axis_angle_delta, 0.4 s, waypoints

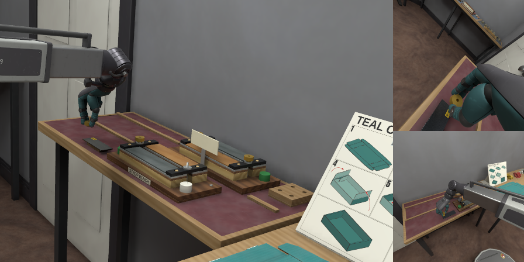R 523 469 73, 0 1 -100, -38 92 1, 18, tips 15 30 122, 24 61 123, 6 65 123, -8 29 64, -17 31 56. Base. Camera 200 -1090 527, 39 88 -28, 92 -38 9

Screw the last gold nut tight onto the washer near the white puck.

position: 4.1 -14.3 1.3; rotation: -0.06 -0.01 1.00 7.0; gripper: 0.3; thumb: 0.2 1.7 -0.6; index: -0.1 -0.8 -0.2; middle: 0.0 -0.8 -0.3; ring: 0.0 0.0 -0.1; little: 0.1 0.0 0.1
base: 0.0 0.0 0.0
